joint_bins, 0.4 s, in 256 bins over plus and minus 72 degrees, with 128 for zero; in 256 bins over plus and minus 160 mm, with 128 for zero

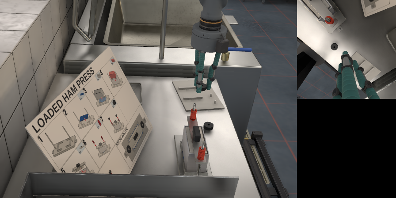R joints 28 -29 29 96 -18 65 -108, 577 -60 149, -1 0 -100, 100 3 -1, 31. Torso joints 797. Base. Camera 801 899 706, -5 -84 -54, -100 3 5

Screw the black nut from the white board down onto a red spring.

112 128 134 104 119 151 112 55 128 128 128 128
